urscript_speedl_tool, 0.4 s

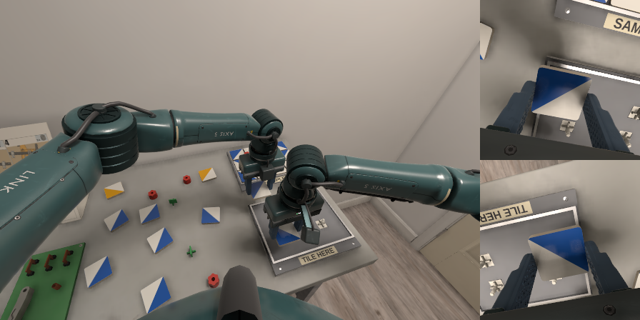R 109 454 251, -1 100 0, -95 -1 -30, 55. L 56 461 387, 0 100 0, 96 0 29, 55. Base. Head 0 42. Camera 574, 0 67 74, 100 0 0

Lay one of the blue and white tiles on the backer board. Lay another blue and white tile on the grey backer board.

speedl(in_tool([-0.002, -0.002, 0.073, 0.00, 0.00, 0.02]), a=5) # right
rq_move(149) # right
speedl(in_tool([0.000, 0.000, 0.000, 0.00, 0.00, 0.00]), a=5) # left
rq_move(150) # left
set_base([0.000, 0.000, 0.000])
set_head([0.00, 0.00])
